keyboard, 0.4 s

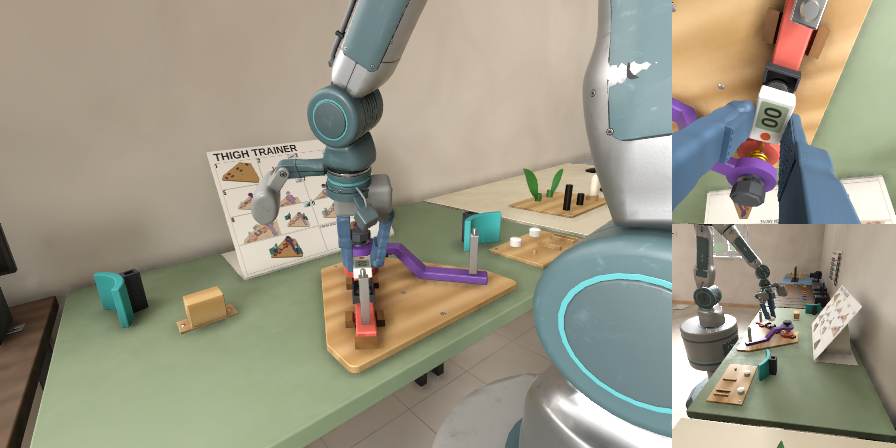R 12 231 539, 0 95 30, -100 -1 3, 28. Base. Camera 321, -2 29 96, 100 7 0

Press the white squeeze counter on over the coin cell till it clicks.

> a1 f7 s1 x28
